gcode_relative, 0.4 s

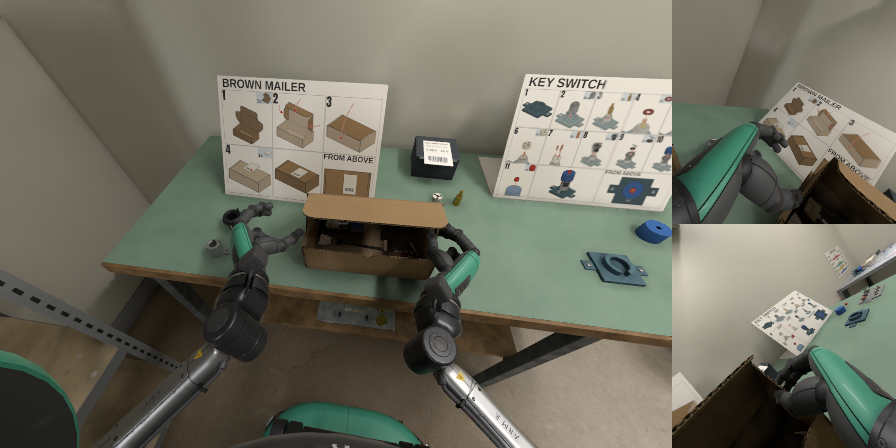R 461 -125 920, 93 32 -17, 34 -93 13, 0, tips 15 41 124, 24 56 125, 6 54 125, -10 43 56, -22 42 51. L 432 169 938, 85 -38 -36, -46 -87 -18, 64, tips 15 -7 124, 24 -86 125, 7 -87 125, -10 -41 66, -21 -39 59. Base. Head 9 43. Camera 125 12 1311, 64 11 -76, 15 -99 -2

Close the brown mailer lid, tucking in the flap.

T1 G91 G1 X0.0 Y0.0 Z0.0 A0.0 B0.0 C0.0 S0.5
T2 G91 G1 X32.1 Y5.0 Z34.5 A11.1 B16.5 C-13.3 S69.7
